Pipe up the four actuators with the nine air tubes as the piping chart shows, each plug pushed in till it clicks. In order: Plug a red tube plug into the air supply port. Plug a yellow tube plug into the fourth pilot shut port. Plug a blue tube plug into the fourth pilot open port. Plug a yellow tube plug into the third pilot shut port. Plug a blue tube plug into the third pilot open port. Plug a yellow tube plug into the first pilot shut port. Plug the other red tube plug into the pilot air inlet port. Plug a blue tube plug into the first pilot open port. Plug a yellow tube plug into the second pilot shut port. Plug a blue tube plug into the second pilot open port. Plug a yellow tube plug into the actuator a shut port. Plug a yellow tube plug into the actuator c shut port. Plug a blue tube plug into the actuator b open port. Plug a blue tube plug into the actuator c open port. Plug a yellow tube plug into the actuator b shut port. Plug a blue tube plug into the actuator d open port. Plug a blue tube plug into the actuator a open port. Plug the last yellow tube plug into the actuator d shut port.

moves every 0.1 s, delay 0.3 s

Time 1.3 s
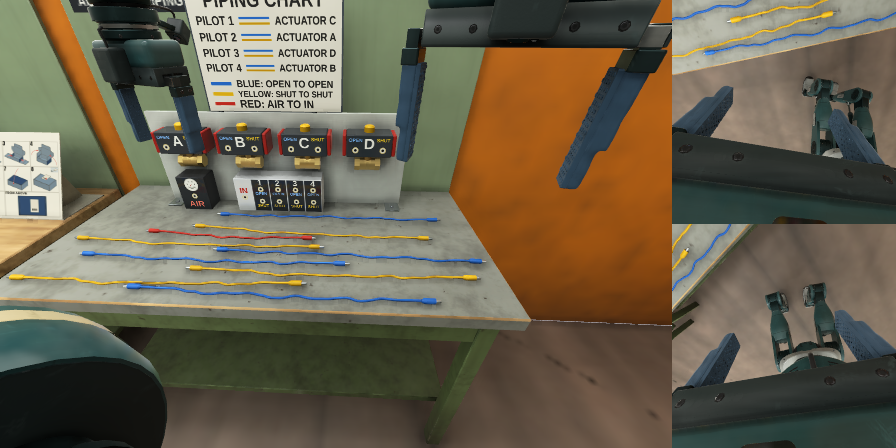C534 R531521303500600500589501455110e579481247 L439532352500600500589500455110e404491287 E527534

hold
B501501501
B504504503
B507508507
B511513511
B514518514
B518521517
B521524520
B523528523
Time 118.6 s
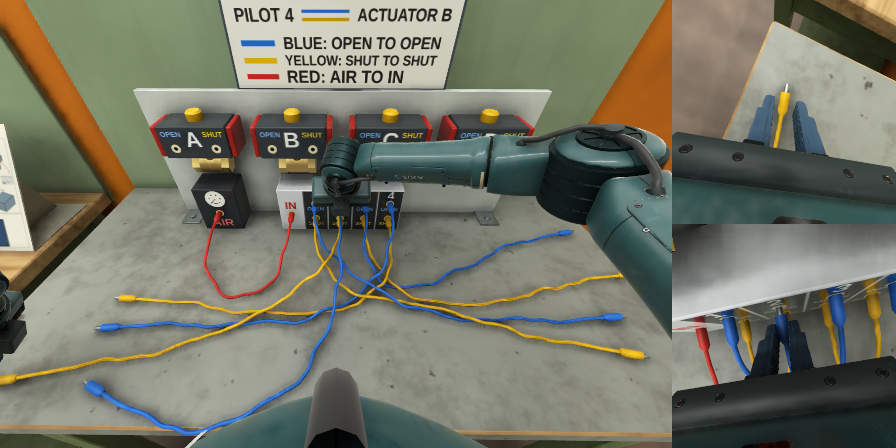C542 R505602375500587550600499500013e568538312 L369610289451587490479500598023e368544228 E500542

R501500509
R501500504
R501500499
R501500498
hold
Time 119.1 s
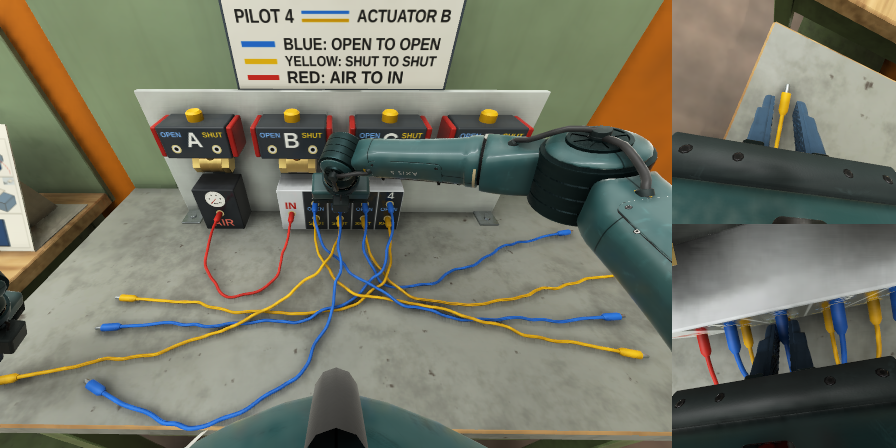C542 R505602378501588548600499500013e566539313 L369610289451587490479500598023e368544228 E500542

hold
R500500500500500500511
hold
R500496498
R501491494
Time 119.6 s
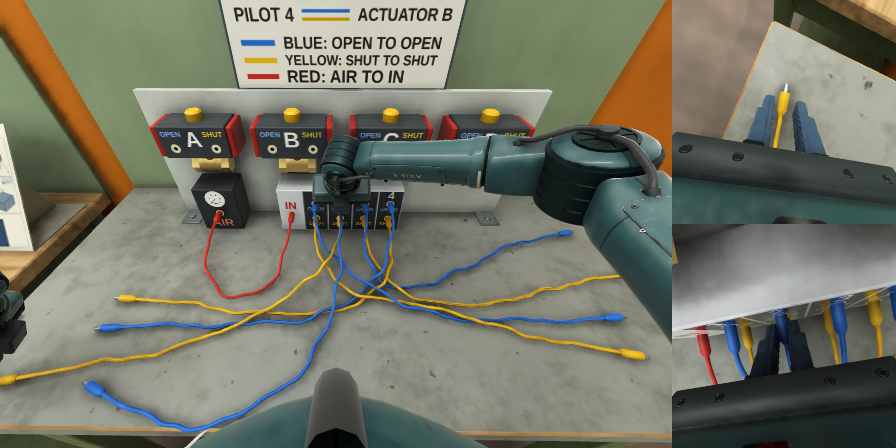C542 R505602377500586550600500501013e568538312 L369610289451587490479500598023e368544227 E500542

R506486488500502500500
R513484482500506500500
R525486476500511500500
R537490472499516500500
R549496470499521500500
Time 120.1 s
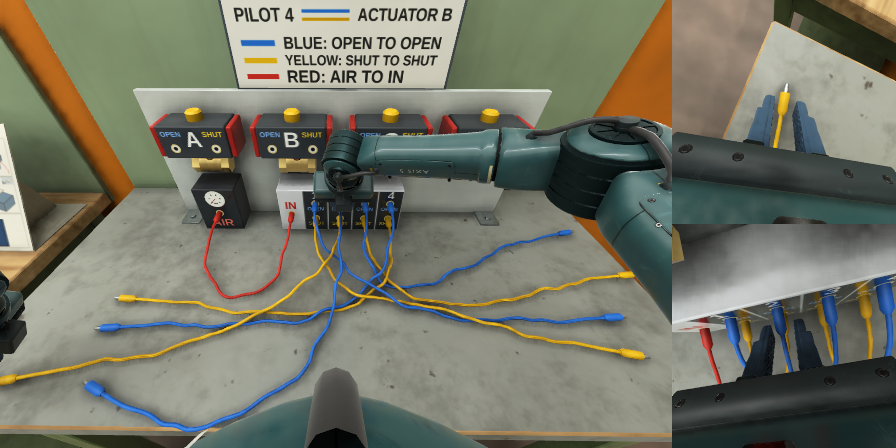C542 R507597373501586550600500498024e570536312 L369610289451587490479500598023e368544227 E500542

R557501470500525500500
R562504470500527500500
R563504469499527500500
R563504468499527499500
R562504466499527499500
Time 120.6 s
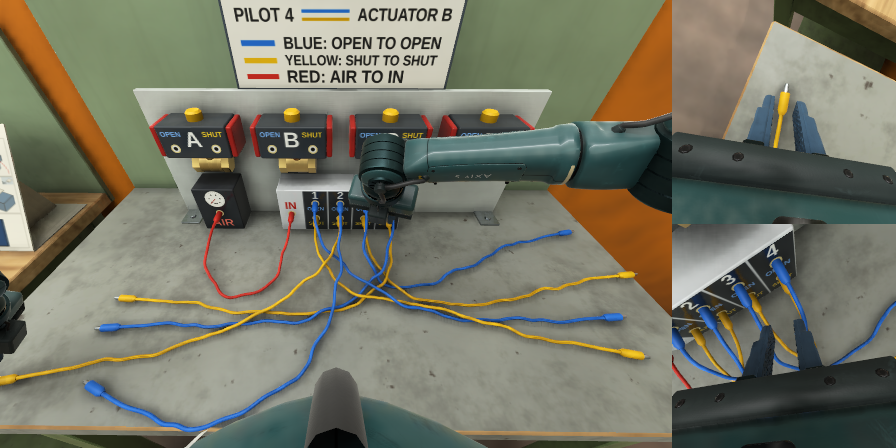C542 R530594358518586547593501464024e586531307 L369610289451587490479500598023e368544227 E500542

R561504466500527500500
R562504466500528500500
R562504465499528499500
R561504465499527499500e533502465
R560504465499527500500e533502460
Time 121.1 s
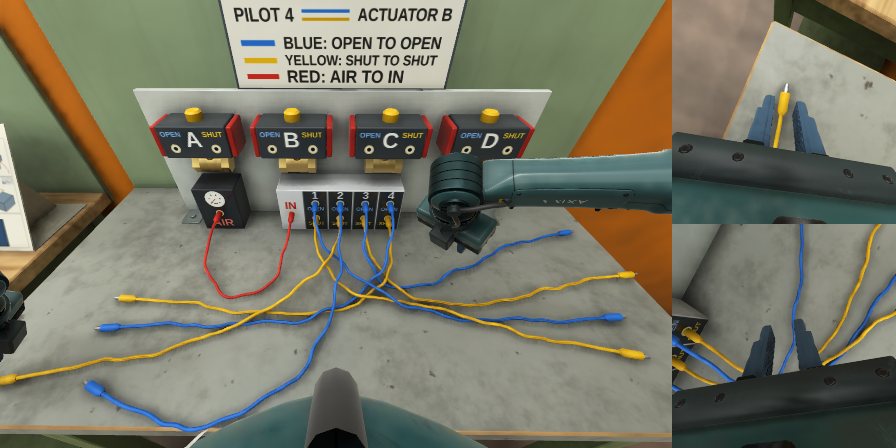C542 R563596341537587533565501424024e607532296 L369610289451587490479500598023e368544227 E500542

R560505465499527500500
R559508465499526499500
R558510465500526499500
R556514466500523500500
R555516467500519500500
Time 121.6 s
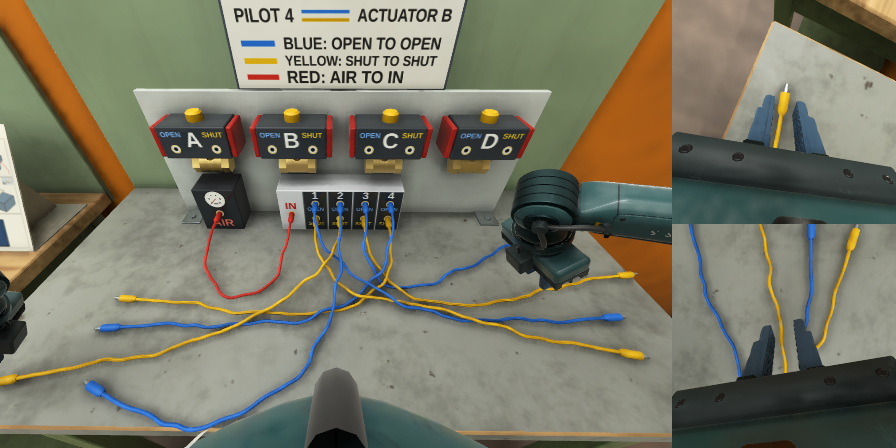C542 R595599322548587511521500402024e625535276 L369610289451587490479500598023e368544227 E500542

R549517471500514499500
R541515476500510499500
R529512483
R519508490500502500500
R509504496
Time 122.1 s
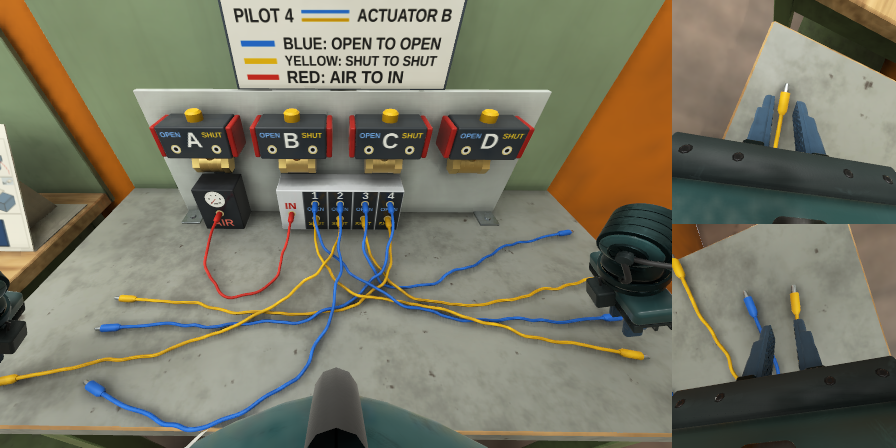C542 R623607305549587493486500401024e636540251 L369610289451587490479500598023e368544228 E500542

hold
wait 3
R499500500
R498500500
hold
hold
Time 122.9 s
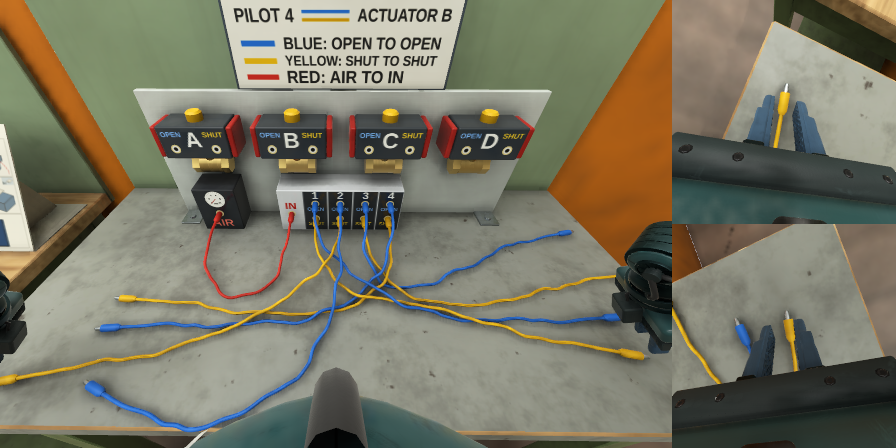C542 R630610301549587492483500401024e637541243 L369610289451587490479500598023e368544227 E500542

hold
R500505499 L499505500
R501511499499501500500 L498510501500499499500
R501517499499502500500 L496516502
R501521499500503500500 L496519502500499500500
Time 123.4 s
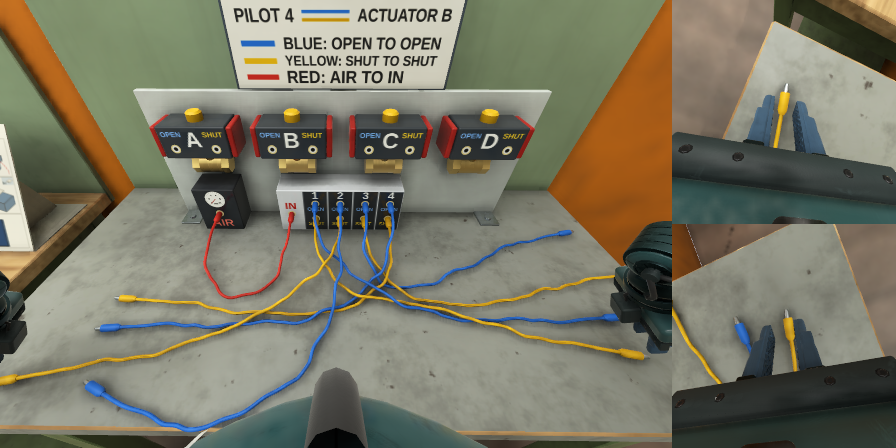C542 R629610301549587492483500401024e637541243 L369610289451587490479500598023e368544227 E500542

R501520498 L497519500
R500518499 L499517500
R500514500 L500513500
R500510500500500500477 L500509500500500500477
hold
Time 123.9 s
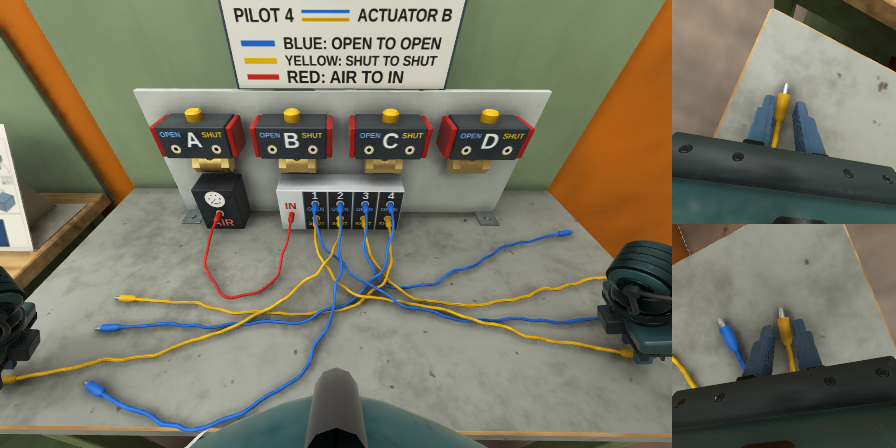C542 R630619301549586489480500402024e636542246 L367619289452587489478500598023e368543231 E500542

hold
hold
hold
hold
R501498501 L501498497
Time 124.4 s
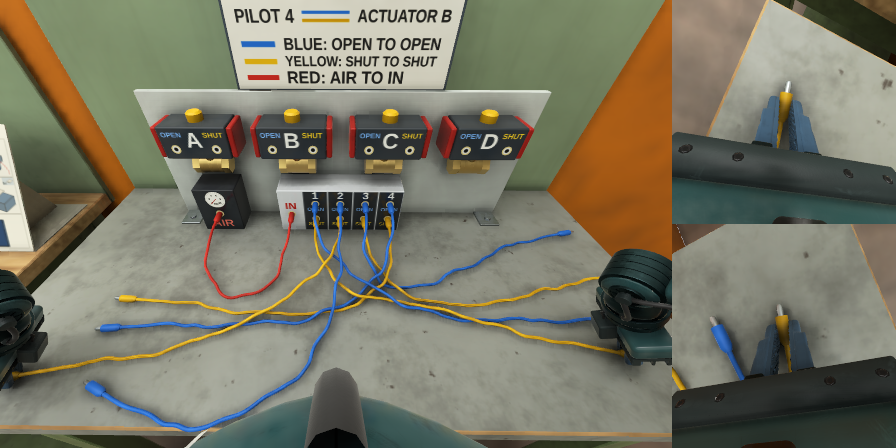C542 R630622301549586489480500402013e636542248 L367622291451587490478499598013e368543233 E500542

R500491501 L501492497
R497479502500498500500 L502480502500502500500
R492469505500495500500 L506470506500506500500
R483464511500489500500 L515464514500512500500
R473462518500483500500 L523462523500518500500
R461464526500475500500 L531464532500525500500
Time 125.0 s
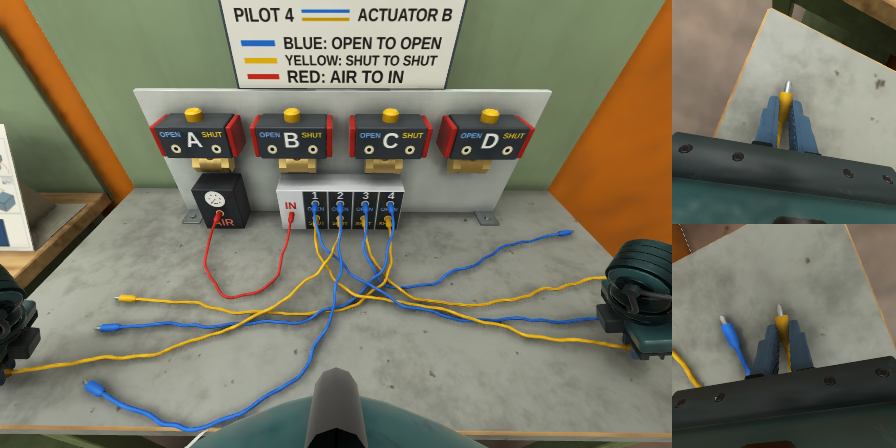C542 R629616301549587491482500402013e636542246 L368616290451587490480500598013e368543231 E500542

R453467532500470500500e494488529 L538467537500530500500e500495513
R447470535500467500500 L542470540500533500500e501491529
R444471536500466500500 L544472542500534500500e502487533
R442475535499465500500 L545474542500535500500e505486534
R442475535500464500500 L546475541500535499500
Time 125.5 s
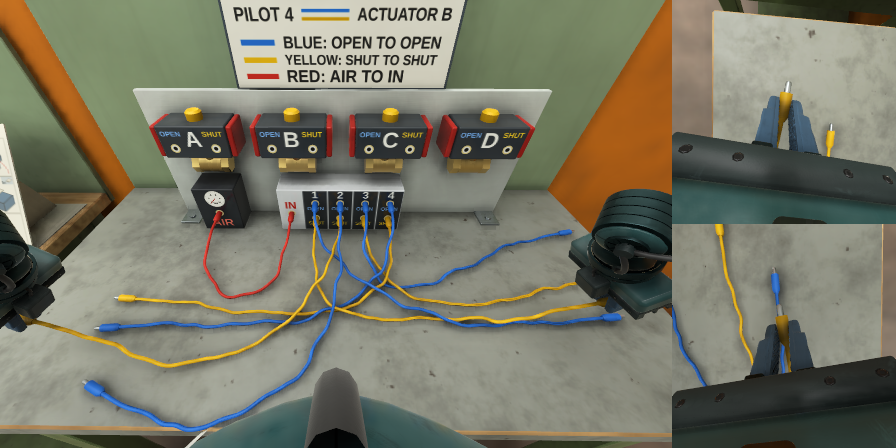C542 R610596314549587512523500403013e635538253 L384596305452587512523499597013e367541236 E500542

R442473535500465501500 L546474541500535499500
R441473535500465501500 L546473540500535499500
R441474535500465501500 L546473540500534500500
R441474534500465501500 L547473540500534500500
R442474533501468501500 L547474539500532499500
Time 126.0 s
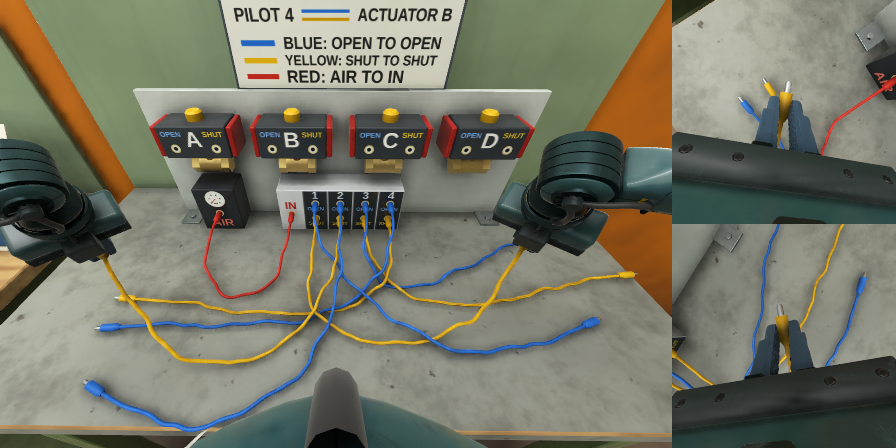C542 R579582332532587538577499437013e627529272 L408582328468587538577500564013e370534254 E500542

R443475533501472501500 L545475539500528499500e519483531
R450479535500478500500 L540479540501522500500e522483532
R460485536500485500500 L533484541501515500500
R473493534500492501500 L522492537500509500500
R485499530501497501500 L513498532
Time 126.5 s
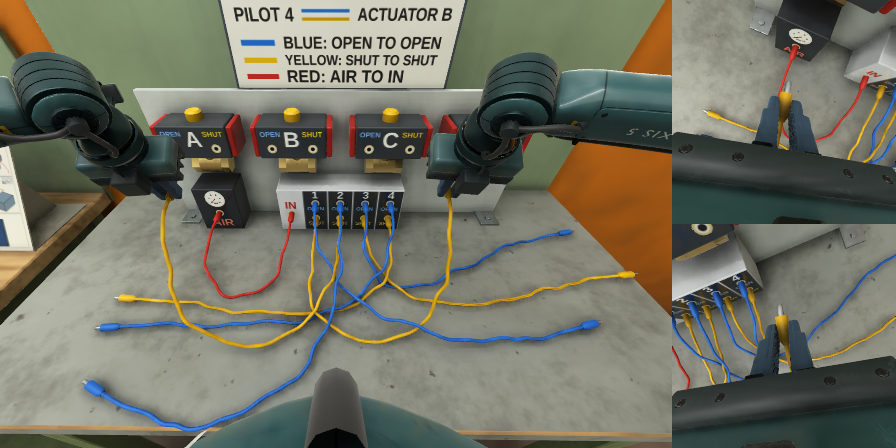C542 R548569350505587549599500490013e613522288 L433568349494587549599500512013e378526271 E500542

R494502523 L505501523
R499503516 L501502515
R501502508 L499502508
hold
hold
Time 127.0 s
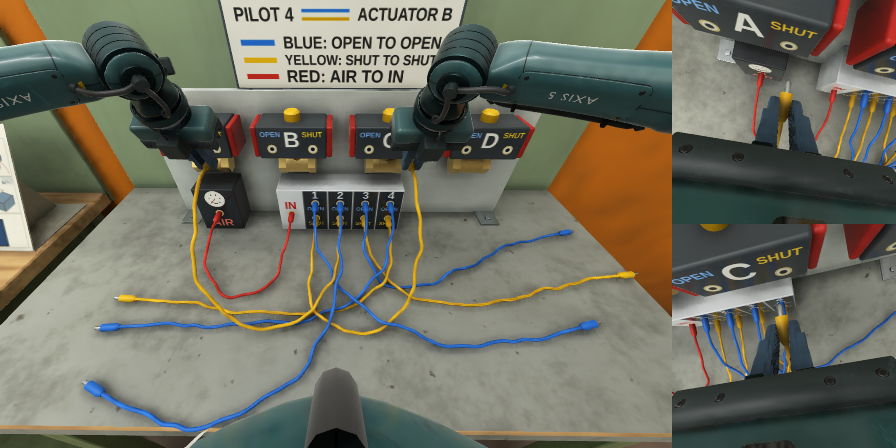C542 R537566366499587550600500501013e601521298 L442565365500587550600500501013e389522284 E500542

hold
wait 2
L500500499
R501500500
hold
hold
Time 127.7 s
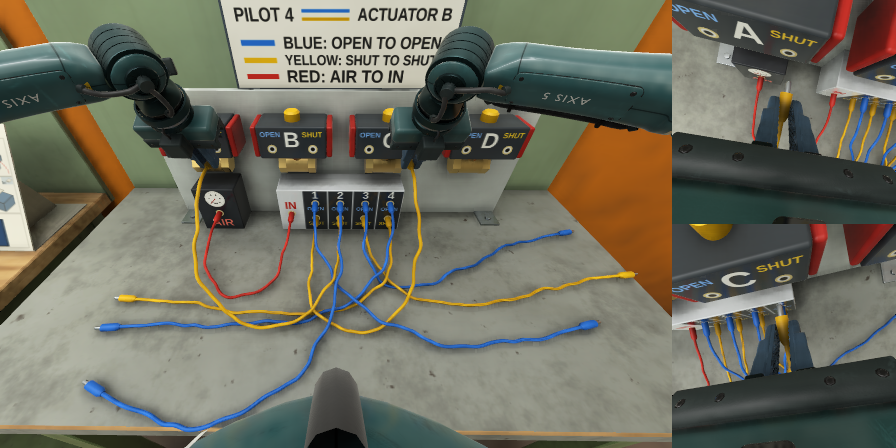C542 R538567367500586550600500501013e600521298 L441566367500587550600500501013e390523285 E500542

hold
R503499504 L497499505
R507499509 L496499511
R507500512 L496499514
R504500512 L497500514
R501500510 L498500512
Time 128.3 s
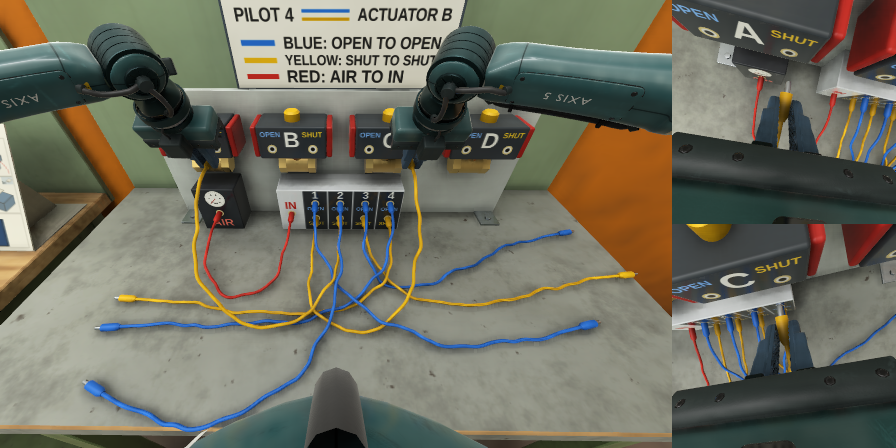C542 R538567368500586550600500501013e600521298 L441565367500587550600500501013e390523285 E500542

R501500509 L500500510
R501500507 L500499508
R500500506 L500499506
L499499504501500500500
hold
